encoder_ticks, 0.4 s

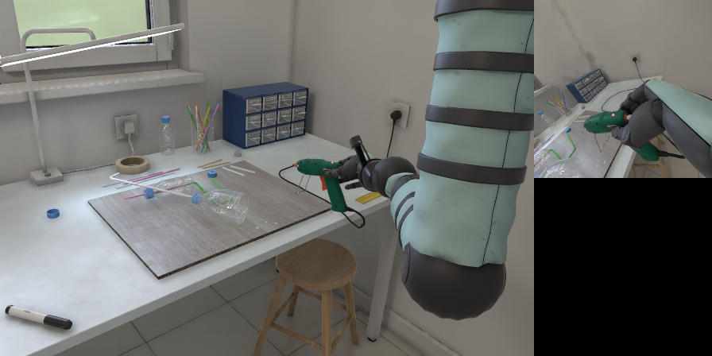R joints 20 -20 111 -19 -21 67, 443 -23 204, 68 54 -50, 66 -75 8, 19, tips 16 29 124, 22 66 125, 5 62 125, -12 58 121, -30 59 109. Torso joints 391. Base. Camera -413 290 578, 90 -16 -40, -16 -99 4
2276,1822,3305,1834,1806,2811,19,16,29,124,22,66,125,5,62,125,-12,58,121,-30,59,109,391,0,0,2048

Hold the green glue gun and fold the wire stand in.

2219,1790,3162,1971,2020,2813,5,22,69,105,20,41,116,5,49,119,-11,53,119,-31,59,109,391,0,0,2048
